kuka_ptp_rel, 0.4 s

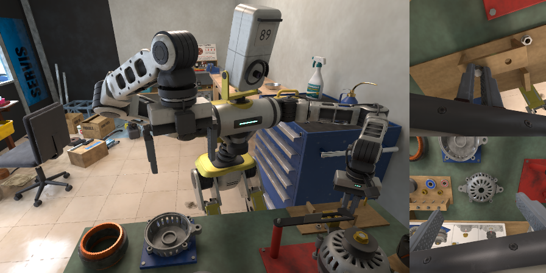R joints 144 52 -114 85 -59 113 -147, 401 -319 359, 0 0 -100, 0 100 0, 110. L joints 92 49 -93 109 -89 88 15, 423 193 72, 0 0 -100, -70 -71 0, 11. Torso joints 333. Base. Camera 786 -406 594, -86 30 -42, 34 94 -3

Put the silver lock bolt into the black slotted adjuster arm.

L: PTP_REL {A1 2.41, A2 0.01, A3 1.77, A4 -0.08, A5 2.64, A6 2.89, A7 -0.06}
L: GRIP(0.5)
